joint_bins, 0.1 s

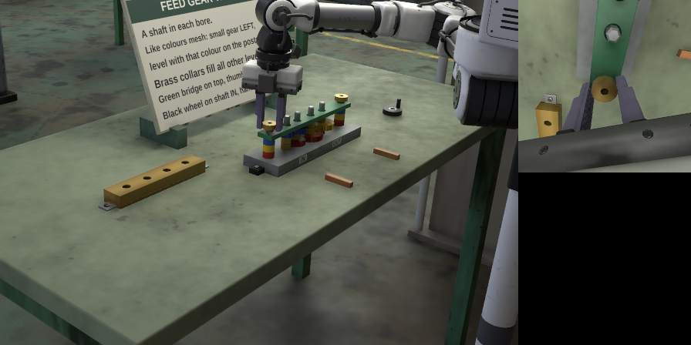R joints 59 93 -83 116 -85 94 -56, 680 -8 918, 0 1 -100, -92 -38 -1, 29. Torso joints 608. Base. Camera -138 1041 1411, 57 -71 -41, -77 -64 4

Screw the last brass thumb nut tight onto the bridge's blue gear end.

128 130 127 127 130 126 170 0 128 128 128 128
